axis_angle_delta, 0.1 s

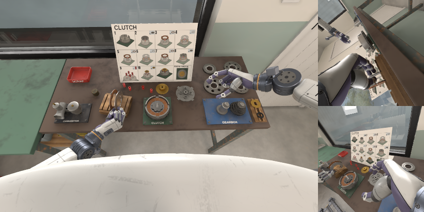R 455 -240 201, -19 74 -64, 97 25 0, 65, tips 15 7 125, 24 87 126, 6 87 126, -10 40 66, -21 39 60. L 433 197 62, 99 0 -11, 0 100 -1, 9, tips 15 -35 124, 24 -59 126, 6 -59 125, -10 -40 66, -21 -39 59. Base. Head -1 62. Camera 114 -2 692, 47 -1 -88, -2 -100 0

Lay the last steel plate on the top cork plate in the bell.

right position: 0.0 0.0 0.0; gripper: 6.6; thumb: 0.0 0.0 0.0; index: 0.0 0.0 0.0; middle: 0.0 0.1 0.0; ring: 0.0 0.0 0.0; little: 0.0 0.0 0.0
left position: 0.0 0.0 0.0; rotation: -0.92 0.38 0.10 0.1; gripper: 0.3; thumb: 0.0 -0.4 0.0; index: 0.0 0.6 -0.1; middle: 0.0 0.5 0.0; little: 0.1 0.0 0.0
